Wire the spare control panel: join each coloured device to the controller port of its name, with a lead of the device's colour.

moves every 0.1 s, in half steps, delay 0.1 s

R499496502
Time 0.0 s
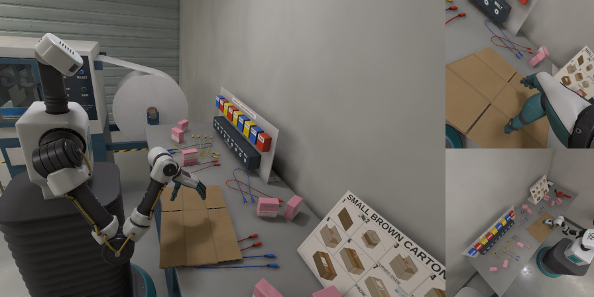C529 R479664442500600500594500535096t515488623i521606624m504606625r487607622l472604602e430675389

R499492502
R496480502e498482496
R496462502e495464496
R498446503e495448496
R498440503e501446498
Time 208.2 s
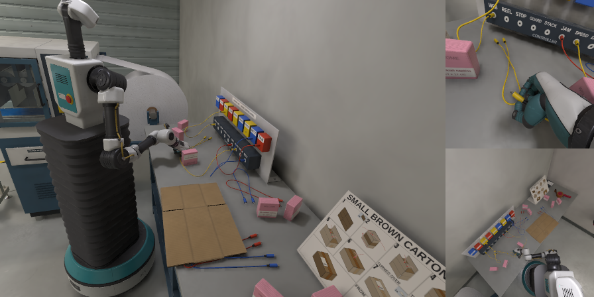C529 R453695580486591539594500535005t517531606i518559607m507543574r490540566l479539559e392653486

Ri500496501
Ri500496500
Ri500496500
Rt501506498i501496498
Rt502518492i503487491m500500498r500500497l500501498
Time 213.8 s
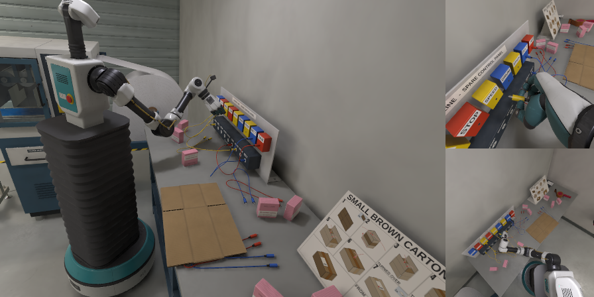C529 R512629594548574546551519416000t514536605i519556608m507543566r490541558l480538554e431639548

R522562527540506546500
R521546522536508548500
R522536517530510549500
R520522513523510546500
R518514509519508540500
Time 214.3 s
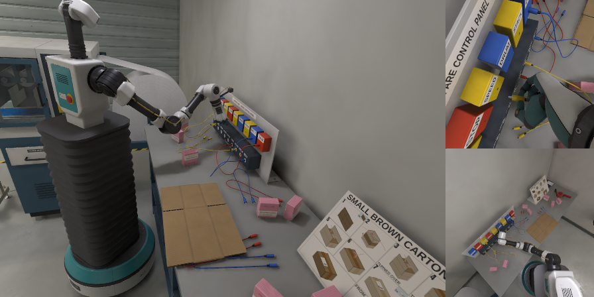C529 R517644601523571566528560425000t514536605i519556608m507543566r490541558l480538554e441632543

R513504505514506531500
R509500502510506523500
R502496501505504514500
R498496499
hold
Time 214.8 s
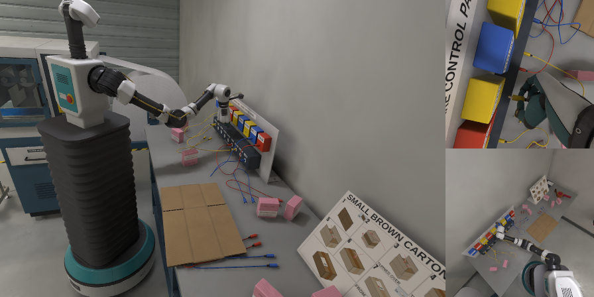C529 R520645603511569572509571431000t514536605i519556608m507543566r490541558l480538554e448623545

hold
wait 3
R497494498
R495494496
R495494496
hold
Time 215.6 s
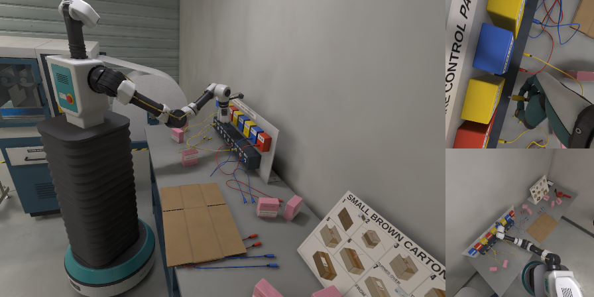C529 R520645602511569572510571430000t514536605i519556608m507543566r490541558l480538554e448623544

hold
R503496502501502498500
R508498503501504496500
R510498503501504496500
R510498503499504494500
R510496503501504496500
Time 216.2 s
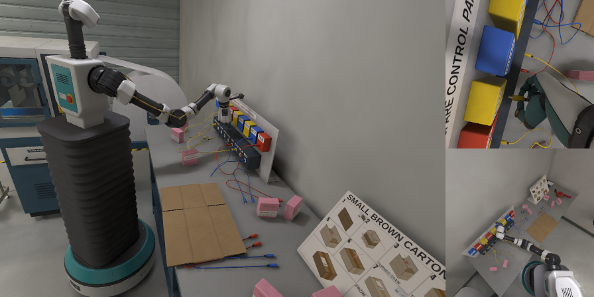C529 R522645603513568572510571430000t514536605i519556608m507543566r490541558l480538554e448623545

R509496505
R508496503
R505496504
R505494504
R506492505
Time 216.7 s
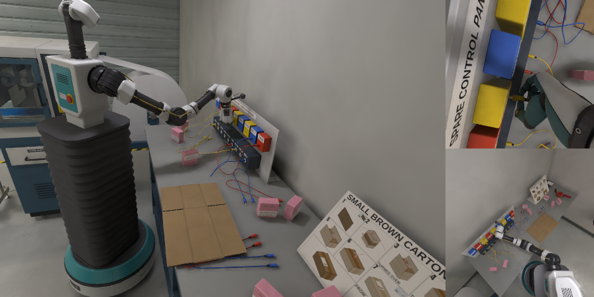C529 R525646604516568572510571431000t514536605i519556608m507543566r490541558l480538554e448621547

R507490508
R509488507
R513488510
R515490510
R515490510
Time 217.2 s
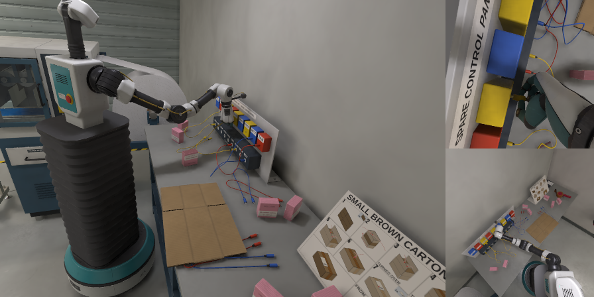C529 R526645605516568571509571430000t514538604i519557608m507543566r490541558l480538554e449619550

R517490508
hold
hold
hold
R505492504
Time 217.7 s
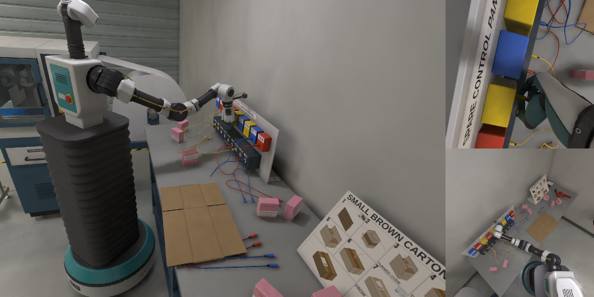C529 R527645605516568571509571430000t513538603i519558609m507543566r490541558l480538554e449617552

R500492500
R496494499
R494494498
hold
hold
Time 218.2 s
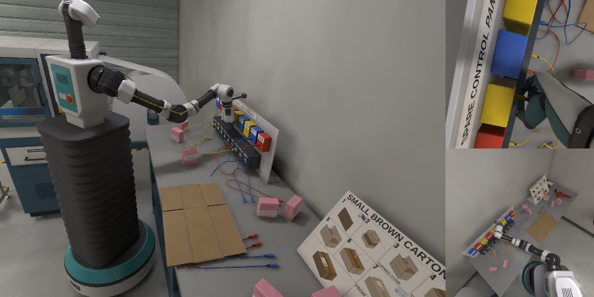C529 R527645605516568572509571431000t515538604i519557609m507543566r490541558l480538554e449619550

R494494498
R492494497
hold
hold
Rt504518489i504477484l499500500
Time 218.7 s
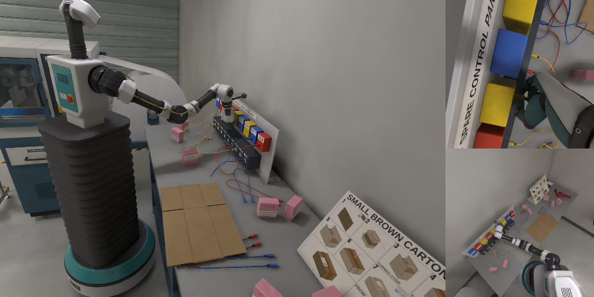C529 R527645605516568572510571431000t516538603i519557609m507543566r490541558l480538554e449619550

R495494496t501506497i501491496l500500501
Rt500499500i500501500l501500500
Rt500497500i500503499l501500500
R496496499t500495500i500504499
Rt500489502i499509498m500500504r500500503l500500503
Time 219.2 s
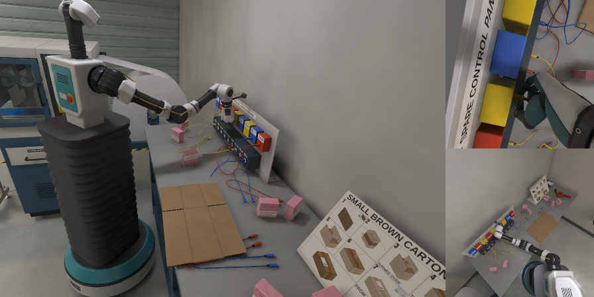C529 R526645605516568572510571431001t516535604i518560609m507543566r490541558l479538554e449619550

Rt501490503i499509498m500500506r500500504
Rt501495502i499505499m499500506
Rt501500501i499500500m499500504r500500502l500500501
Ri500498500m500500503r500500502l500500501
R495492496500500497500t501501500
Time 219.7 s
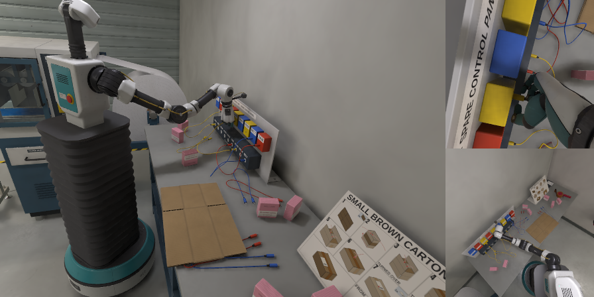C529 R526645605516568572510571431014t517526607i517568608m506543572r490540562l479538557e449619550

R493474487494500488500m500501502r500500502l500501501
R489456469489502476500r500500502
R483458438483502464500l500501501
R475476412478502457500r500500502
R464498393473502456500l500501501
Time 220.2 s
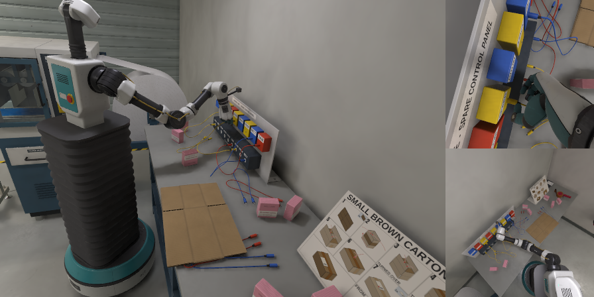C529 R525639596530570565522562424013t517527607i517567608m506544575r490540565l479539559e447625544

R459510387472504458500
R452518389473504463500
R448520391472504468500
R448520398472504471500
R452518409474504475500
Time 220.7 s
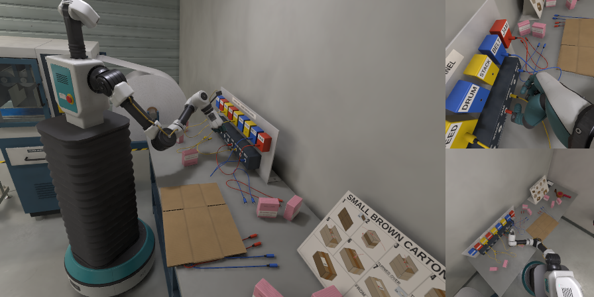C529 R515643567555569547535532412013t517527607i517567608m506544575r490540566l478539559e440637512

R460514425479502478500
R469510443484502485500
R481504470491502493500
R492500491
hold
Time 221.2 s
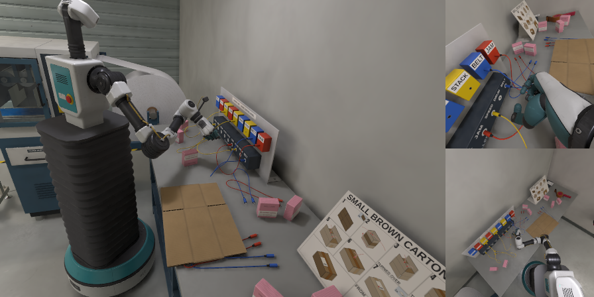C529 R508645552565566536537514408013t517527607i517567608m506544575r490540566l478539559e436634489

hold
hold
hold
R499498502
R499500504
hold
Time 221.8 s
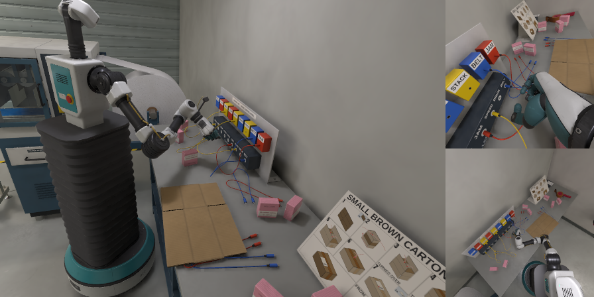C529 R508646552565567536537514408013t517527607i517567608m506544575r490540566l478539559e436634489

hold
hold
hold
B497497502
B493493505
B488488509
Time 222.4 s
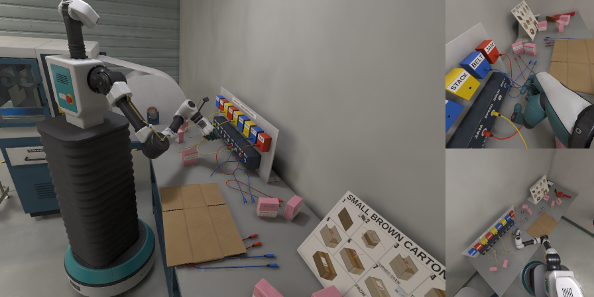C529 R508646552565567536537514408013t517527607i517567608m506544575r490540566l478539559e436634489

B483484512
B479479515
B476475518
B473472520
B471472521
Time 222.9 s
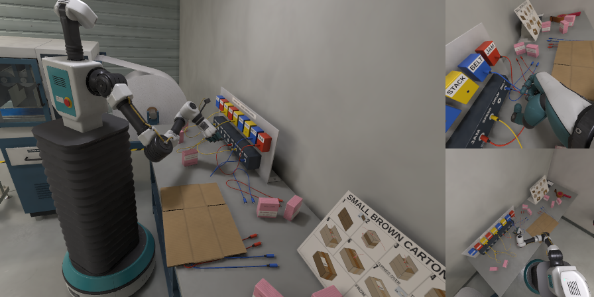C529 R511646547563567539541514410013t517527607i517567608m506544575r490540566l478539559e443634480

R497496500 B471471521
B471471521
B472471521
B474473520
B476476518
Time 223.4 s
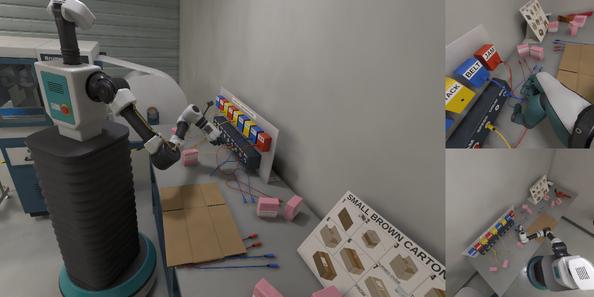C529 R516646539560567544548514413013t517527607i517567608m506544575r490540566l478539559e453634468

B480480515
B484484511
B489489508
B494494505
hold
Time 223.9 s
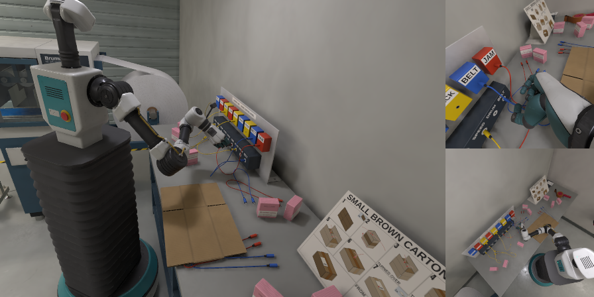C529 R520646534558567547553514416013t517527607i517567608m506544575r490540566l478539559e460635460

hold
hold
hold
hold
R518516481496508505500
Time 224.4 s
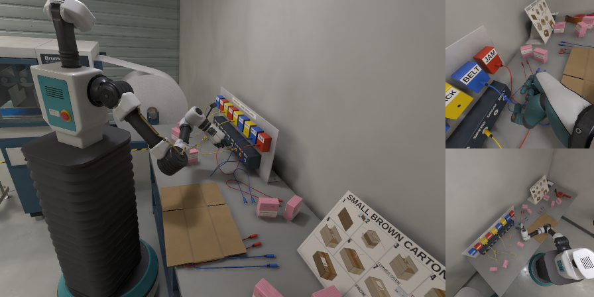C529 R519646535558567547553514416013t517527607i517567608m506544575r490540566l478539559e461634460

R537536463490516510500
R556554442485524513500
R565562427482530519500
R569564415483536522500
R570562410484540523500
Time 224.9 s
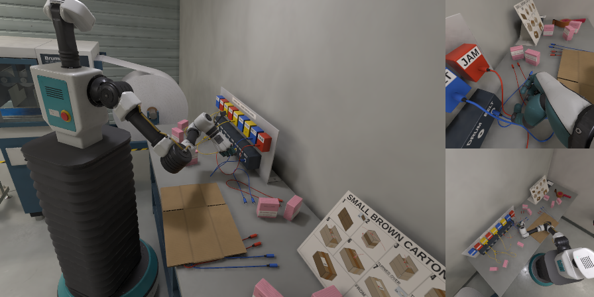C529 R530657523557576532538510408013t517527607i517567608m506544575r490540566l478539559e465628457

R567558405489544524500
R563554400493550525500
R553550397497554523500
R539548398498556522500
R523544412499556517500
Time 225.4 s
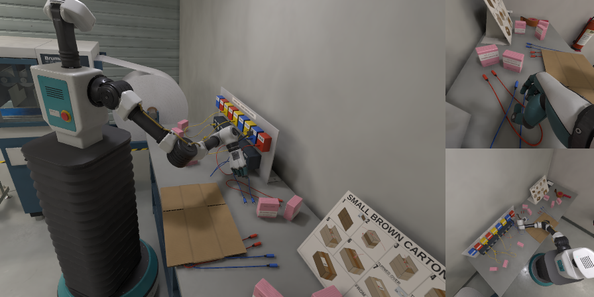C529 R547673497546589504497506400013t517527607i517567608m506544575r490540566l478539559e470625463

R507538432500552513500
R494534452499548512500
R485528470498542509500
R478524486499536507500
R477516494498526506500
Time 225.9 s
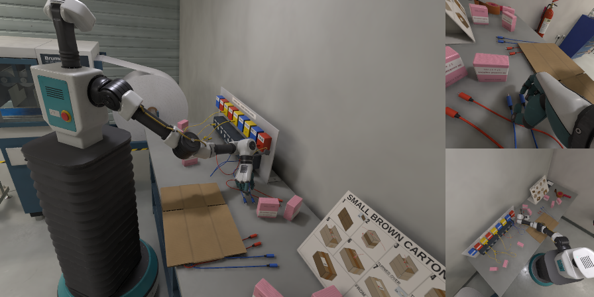C529 R549684480532594486453503412013t517527607i517567608m506544575r490540566l478539559e471625481

R478508498496516505500
hold
hold
hold
hold
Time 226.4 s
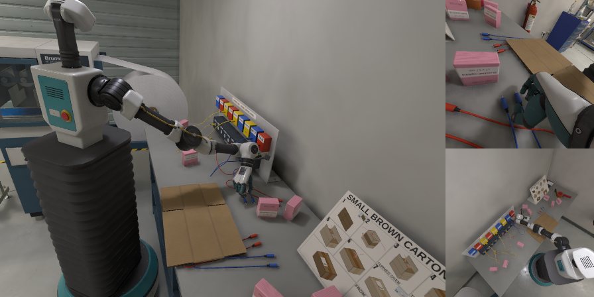C529 R546687479526595481442500419013t517527607i517567608m506544575r490540566l478539559e472623491

R488510496t499495500i499505500
R485524490
R485530490
R488522493501500498500
R489516494
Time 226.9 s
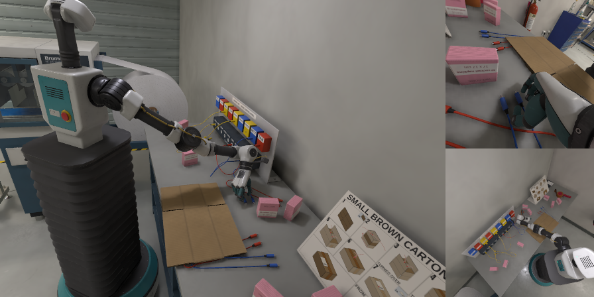C529 R545692477526595481442500418020t517522607i517572608m506544575r490540566l478539559e471624492

R489512491
R489506494
R490502497
hold
hold
